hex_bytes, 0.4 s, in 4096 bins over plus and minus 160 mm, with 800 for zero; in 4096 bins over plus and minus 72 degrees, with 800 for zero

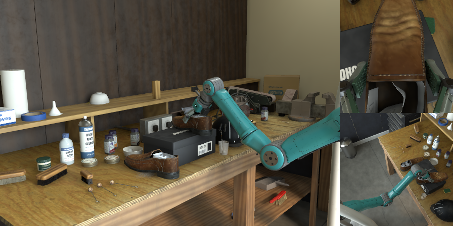R 104 361 1673, -36 75 55, 84 0 54, 82. Camera 534, 0 19 98, 100 2 0

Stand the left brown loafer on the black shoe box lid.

7F37E97FD8018007FF3EB
